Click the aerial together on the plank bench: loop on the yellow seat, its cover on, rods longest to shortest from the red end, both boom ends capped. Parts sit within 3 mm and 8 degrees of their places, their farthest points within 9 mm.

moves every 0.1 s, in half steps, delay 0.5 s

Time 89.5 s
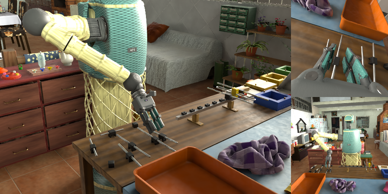C522 R508661558543570443420500440031e385552594

R502520501
R500514500
R500508500
hold
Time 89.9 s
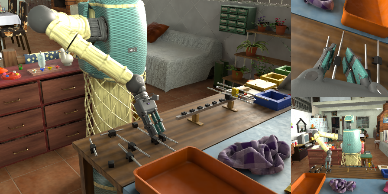C522 R509665558541574447420500439031e388553593

hold
hold
hold
R500498500500500500478
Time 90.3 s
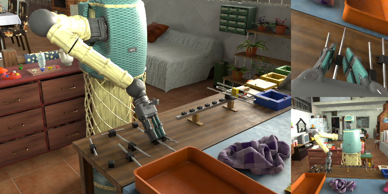C522 R509670558541574447420500439031e388555592

hold
hold
hold
hold
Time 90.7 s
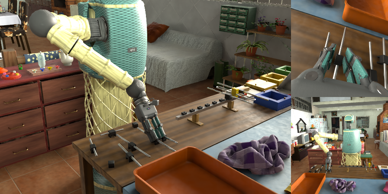C522 R509670558541574447420500439031e389555592

hold
hold
R501496503
R501490503
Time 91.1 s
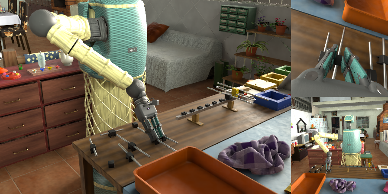C522 R509670558541574447420500439021e388555592

R502484501
R503474503
R509466509e506470507
R521460518
R531458529
R546456540
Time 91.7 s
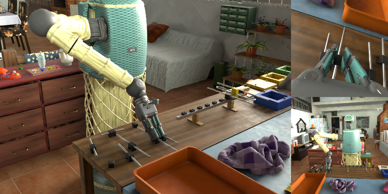C522 R509668558541574447420501439021e388554593

R557456549
R567460561
R574464566
R579466568
